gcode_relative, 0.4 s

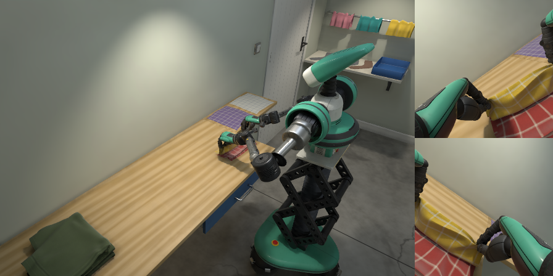R 454 29 933, 38 11 -92, 92 5 39, 0, tips 16 38 124, 22 50 126, 8 50 125, -12 46 121, -28 49 110. L 455 232 932, 37 -10 -92, -92 5 -38, 0, tips 12 -48 122, 21 -43 123, 4 -55 125, -13 -47 122, -27 -49 110. Base. Camera -337 1403 1924, 51 -65 -56, -78 -62 1

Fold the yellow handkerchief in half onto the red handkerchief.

T1 G91 G1 X-17.0 Y0.1 Z-15.4 A0.3 B-2.9 C-0.4 S0.0
T2 G91 G1 X-16.8 Y-0.7 Z-15.0 A-0.7 B-2.9 C0.0 S0.0
